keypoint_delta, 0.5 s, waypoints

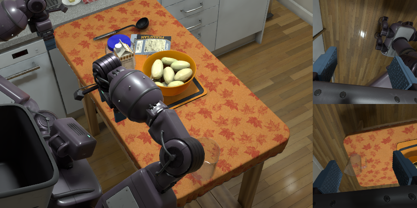R -170 1005 901, 0 100 0, -50 0 86, 94. L -455 1007 1263, 0 100 0, 50 0 -87, 94. Camera 2329, -2 74 67, 100 3 0

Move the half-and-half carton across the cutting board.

L499508514506496497506503497
